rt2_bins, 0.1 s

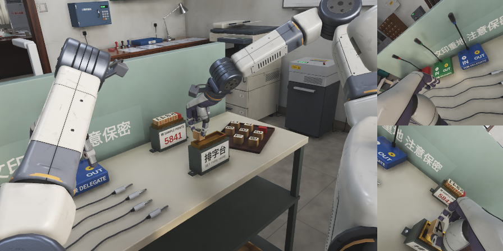R 547 -291 905, 0 0 -100, 94 -34 0, 16, tips 15 26 124, 16 69 125, 6 45 62, -10 42 56, -22 42 51. L 619 126 1012, 0 0 -100, -100 0 0, 96, tips 15 12 123, 21 -106 124, 4 -106 125, -13 -107 122, -28 -104 102. Camera 137 462 1295, 47 -79 -40, -87 -49 -5

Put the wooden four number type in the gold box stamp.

0 128 128 128 128 128 128 254 128 128 128 128 128 128 128 128 128 128 128 128 128 128 128 128 128 128 128 128 128 0 128 128 128 128 128 128 128 128 128 128 128 128 128 128 128
